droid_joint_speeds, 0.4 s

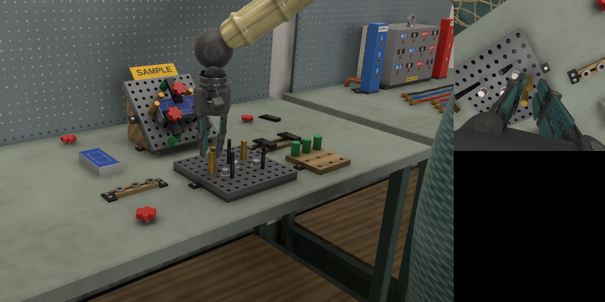R joints 141 -14 46 91 -25 -54 94, 635 265 95, 1 -1 -100, 57 82 0, 24. Torso joints 486. Base. Camera -300 753 489, 81 -46 -36, -48 -88 3

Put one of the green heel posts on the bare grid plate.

[0.13, 0.20, -0.03, 0.13, 0.02, -0.08, 0.08, 0.78, 0.000, 0.000, 0.000, 0.000]
